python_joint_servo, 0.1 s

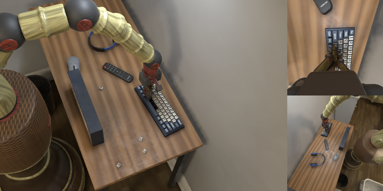R joints -11 41 35 72 1 32 -102, 657 122 49, 1 1 -100, 92 38 1, 0. Torso joints 284. Base. Camera 456 -691 1401, 11 51 -85, 99 -13 5
arm.servo_j([-0.189, 0.711, 0.602, 1.249, 0.010, 0.567, -1.782])
arm.gripper.move(0.000)
torso.move(0.284)
base.move(0.000, 0.000, 0.000)

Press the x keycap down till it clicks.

arm.servo_j([-0.189, 0.737, 0.610, 1.240, 0.011, 0.553, -1.783])
torso.move(0.283)
